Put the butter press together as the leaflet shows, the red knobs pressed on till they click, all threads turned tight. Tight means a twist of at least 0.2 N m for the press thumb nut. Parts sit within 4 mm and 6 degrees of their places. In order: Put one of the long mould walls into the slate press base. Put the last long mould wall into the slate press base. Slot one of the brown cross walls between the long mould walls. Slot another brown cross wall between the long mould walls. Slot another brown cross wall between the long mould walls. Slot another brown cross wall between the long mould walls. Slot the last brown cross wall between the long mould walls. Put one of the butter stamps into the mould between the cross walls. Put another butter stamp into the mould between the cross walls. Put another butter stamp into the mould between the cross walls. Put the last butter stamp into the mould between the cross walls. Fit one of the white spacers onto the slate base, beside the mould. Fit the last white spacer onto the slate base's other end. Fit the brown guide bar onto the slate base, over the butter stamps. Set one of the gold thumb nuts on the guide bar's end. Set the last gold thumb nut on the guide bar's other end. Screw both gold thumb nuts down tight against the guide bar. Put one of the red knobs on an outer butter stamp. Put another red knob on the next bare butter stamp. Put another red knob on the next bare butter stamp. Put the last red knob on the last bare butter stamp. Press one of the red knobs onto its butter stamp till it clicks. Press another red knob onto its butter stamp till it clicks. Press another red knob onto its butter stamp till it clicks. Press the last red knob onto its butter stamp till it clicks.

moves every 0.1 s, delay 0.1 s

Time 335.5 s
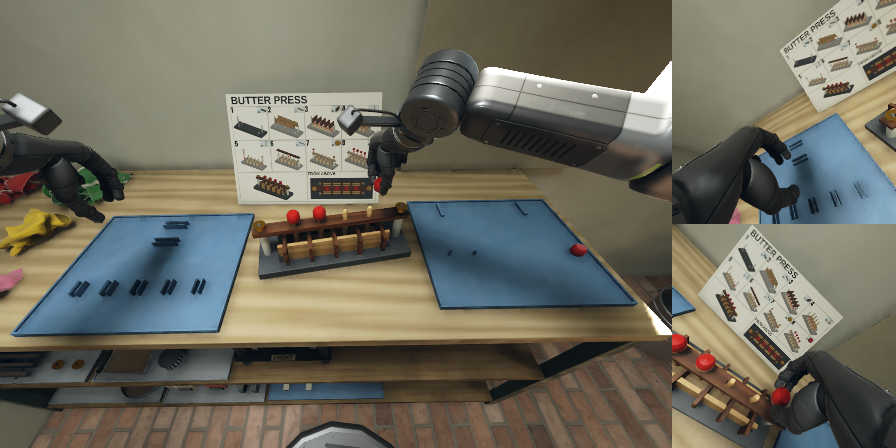C545 R514576353500600500482500598021t515527625i524562626m506565625r490542558l478541553e589533291 L404565327500600500516500401036t515479624i524428626m507428625r490460566l479461559e362548247 E506537

R456514494
R476525497
R493527498
R501517499
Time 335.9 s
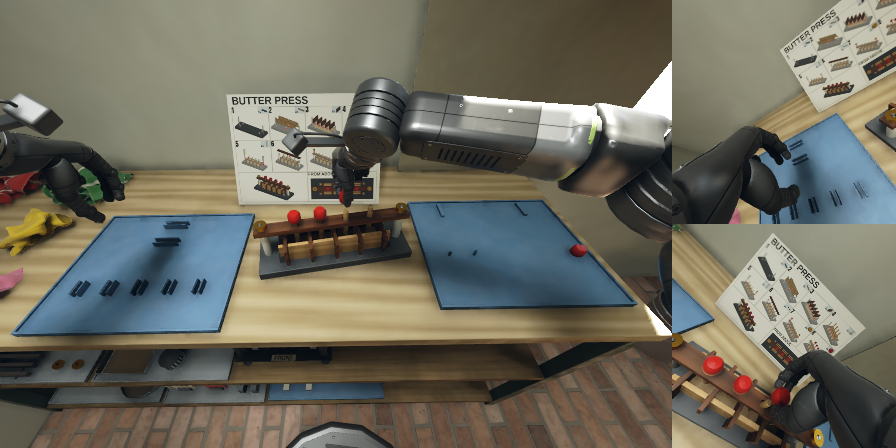C545 R502583352500600500482500598021t515527625i524562626m506565625r490542558l478541553e580534296 L405565327500600500516500401036t515479624i524428626m507428625r490460566l479461559e363548247 E506537

R502505499
hold
hold
hold
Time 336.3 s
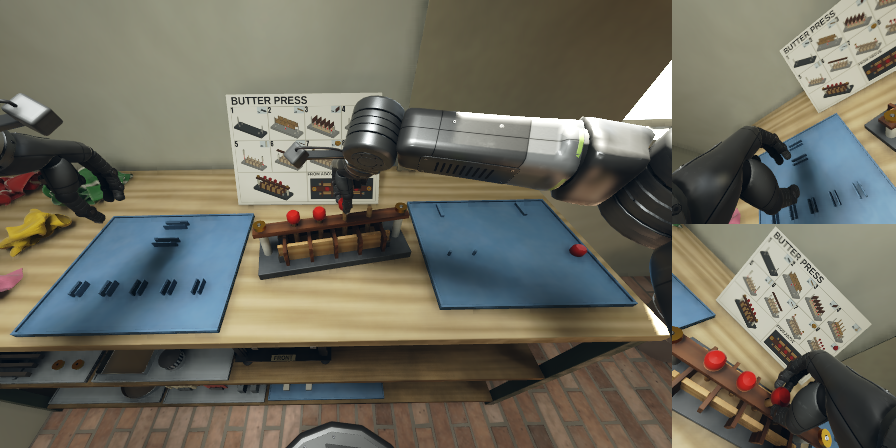C545 R502586352500600500482500598021t515527625i524562626m506565625r490542558l478541553e580536296 L404565327500600500516500401036t515479624i524428626m507428625r490460566l479461559e362548247 E506537

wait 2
R501499499500501500500
hold
R501500498
R501501498
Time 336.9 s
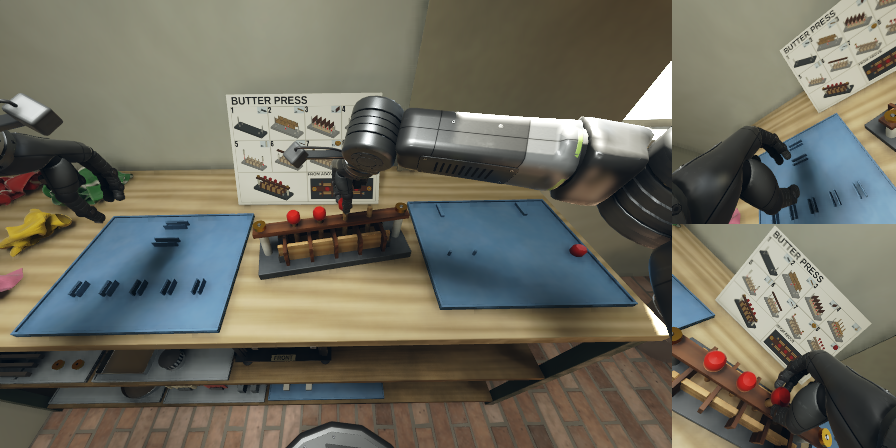C545 R502586352500600500483500599021t515527625i524562626m506565625r490542558l478541553e580536296 L404565327500600500516500401036t515479624i524428626m507428625r490460566l479461559e362548247 E506537

R501503498
R501504499
R501504499
R501504499
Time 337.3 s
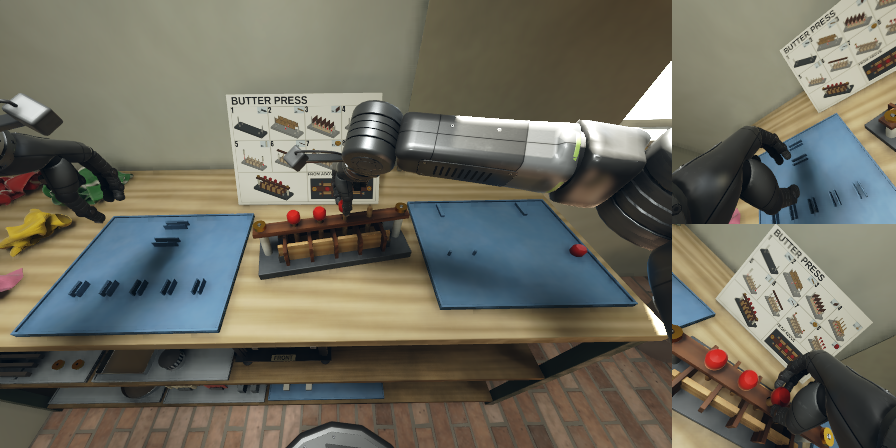C545 R502588351500600500483500599021t515527625i524562626m506565625r490542558l478541553e580537296 L404565327500600500516500401036t515479624i524428626m507428625r490460566l479461559e362548247 E506537

R501503498
R501502499
R501501499
hold
